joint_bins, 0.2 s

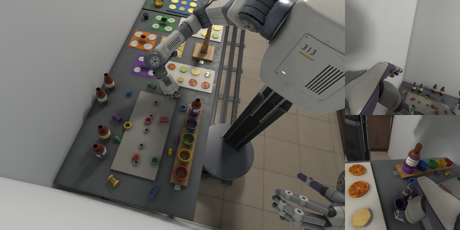R joints -36 46 18 98 90 -85 -83, 202 -404 17, -30 9 -95, 28 96 0, 17, tips 16 23 124, 15 66 125, 7 44 73, -10 40 64, -21 39 58. L joints 15 24 8 131 85 -75 24, 425 113 413, -9 -85 -52, -85 34 -41, 96, tips 15 11 123, 21 -104 125, 4 -104 125, -13 -105 122, -28 -103 103. Torso joints 851. Base. Camera 662 -72 860, -37 -27 -89, -67 74 5

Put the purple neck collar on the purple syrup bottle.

117 131 142 151 133 124 145 6 128 128 128 128 128 128 128 128 127 128 128 127 129 128 127 127 128 129 128 129 128 128 255 128 128 128 128 128 128 128 128 128 128 128 128 128 128 128 128 128 128 128
